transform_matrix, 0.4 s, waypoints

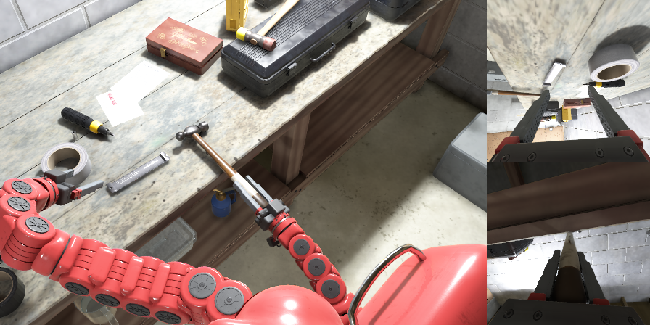R 553 423 23, 46 88 7, -86 43 27, 30. L 353 756 111, 74 3 -67, -4 100 0, 71. Camera -78 172 1045, 55 22 -81, 40 -92 2
right matrix: -0.211 -0.862 0.461 0.553 0.185 0.428 0.885 0.423 -0.960 0.271 0.069 0.023; gripper: 0.030
left matrix: -0.667 -0.040 0.744 0.353 -0.025 0.999 0.032 0.756 -0.744 0.003 -0.668 0.111; gripper: 0.071

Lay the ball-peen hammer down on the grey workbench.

right matrix: 0.030 -0.893 0.448 0.552 0.056 0.449 0.892 0.425 -0.998 -0.001 0.064 0.009; gripper: 0.000
left matrix: -0.671 -0.032 0.741 0.353 -0.022 0.999 0.023 0.756 -0.741 0.000 -0.671 0.112
